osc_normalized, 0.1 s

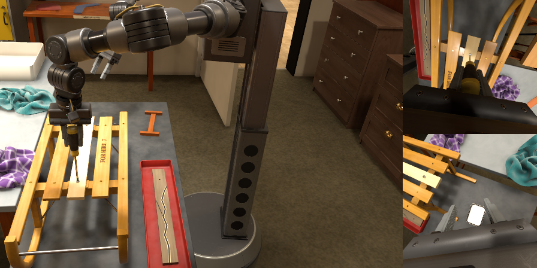R 560 -62 1027, 40 41 -82, 72 -70 0, 62. L 499 527 1075, 0 0 -100, 99 17 0, 29. Base. Camera 177 1481 1744, -4 -84 -54, -100 0 8

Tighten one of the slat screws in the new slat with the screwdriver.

[0.000, 0.000, 0.000, 0.000, 0.000, 0.000, -0.13, -0.001, -0.002, 0.000, 0.004, -0.002, -0.351, 1.00, 0.000, 0.000, 0.000]
